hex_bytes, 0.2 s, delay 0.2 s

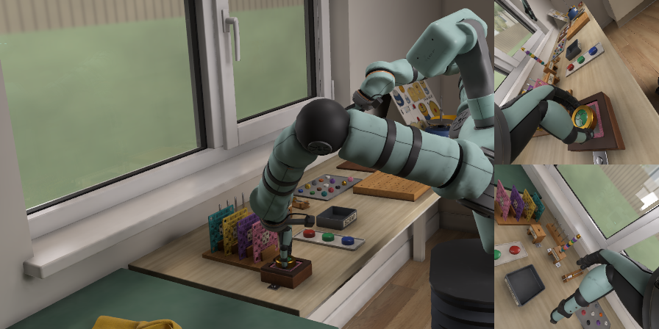R 242 405 1643, 0 100 0, -95 0 30, 81, tips 13 -10 103, 18 89 104, 3 90 105. L 49 573 1279, 0 100 -1, -14 -1 -99, 39, tips 13 -12 104, 18 -64 105, 3 -64 105. Base. Camera 622, -2 26 96, 100 7 0

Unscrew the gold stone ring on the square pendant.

7F88018038008008000008008008008008008008008008007EE7FA7F28077EA359B18800800800800800800800800800800800800
